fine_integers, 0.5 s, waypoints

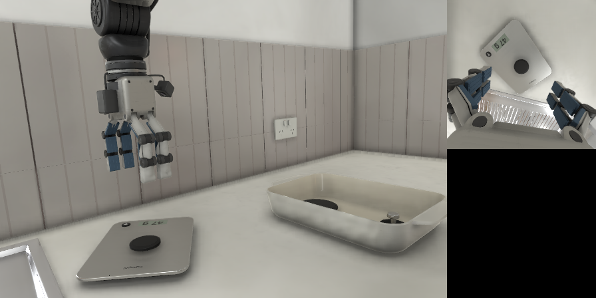R 429 457 148, 0 0 -100, -64 -76 0, 120. Camera -60 225 264, 97 16 -16, 16 -99 -6
42926,45724,14815,29487,-10772,10,11951

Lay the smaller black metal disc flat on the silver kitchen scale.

done
